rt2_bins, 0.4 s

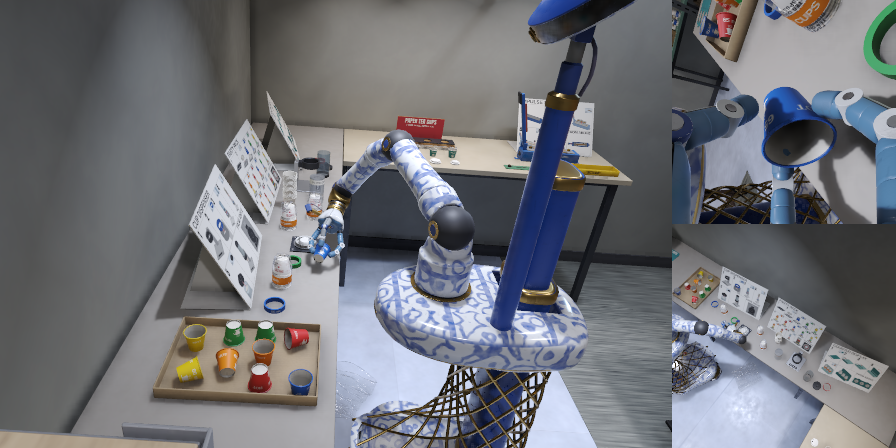R 384 -254 69, 21 88 -43, -9 -42 -90, 46, tips 0 -29 146, 28 15 146, -28 15 146. Base. Camera 359 1110 877, -1 -89 -46, -100 -3 7

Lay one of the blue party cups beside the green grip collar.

0 128 123 105 131 131 123 174 128 126 129 130 129 128 127 129 128 128 128 128
